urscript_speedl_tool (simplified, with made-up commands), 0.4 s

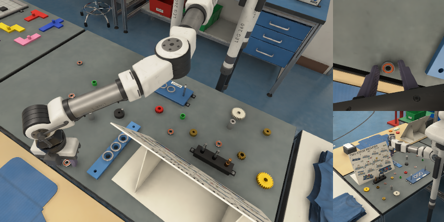R -260 650 281, -1 100 1, 100 1 -2, 38. Base. Camera 662, 7 79 61, 100 -9 0

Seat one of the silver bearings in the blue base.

speedl(in_tool([0.000, 0.000, -0.010, 0.00, 0.00, 0.00]), a=5)
rq_move(255)
set_base([0.000, 0.000, 0.000])
